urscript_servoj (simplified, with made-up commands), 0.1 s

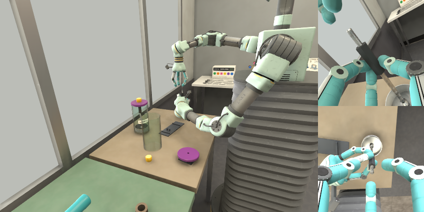R joints 103 23 -108 84 131 -93 -150, 556 -116 247, 0 0 -100, -55 -84 0, 39, tips 0 -27 147, 24 14 146, -24 14 146. L joints 25 9 -37 80 116 -42 17, 540 -111 146, 34 -94 0, -94 -34 -6, 10, tips 0 21 146, 4 -5 146, -10 -5 144. Torso joints 440. Base. Camera 164 1010 520, 42 -84 -34, -90 -43 -5
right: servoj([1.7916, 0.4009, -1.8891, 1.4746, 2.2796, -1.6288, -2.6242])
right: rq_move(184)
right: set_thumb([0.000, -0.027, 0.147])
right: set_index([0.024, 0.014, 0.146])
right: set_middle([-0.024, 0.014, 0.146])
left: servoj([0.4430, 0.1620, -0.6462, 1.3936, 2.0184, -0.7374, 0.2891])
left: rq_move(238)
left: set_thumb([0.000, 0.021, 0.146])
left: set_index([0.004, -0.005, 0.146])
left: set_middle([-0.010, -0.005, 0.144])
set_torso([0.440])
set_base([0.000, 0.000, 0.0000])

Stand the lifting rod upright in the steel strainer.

right: set_index([0.024, 0.014, 0.147])
right: set_middle([-0.025, 0.014, 0.146])
left: servoj([0.4423, 0.1643, -0.6484, 1.4011, 2.0146, -0.7335, 0.2947])
left: rq_move(255)
left: set_thumb([0.000, 0.004, 0.138])
left: set_index([-0.002, 0.009, 0.139])
left: set_middle([-0.007, 0.003, 0.141])
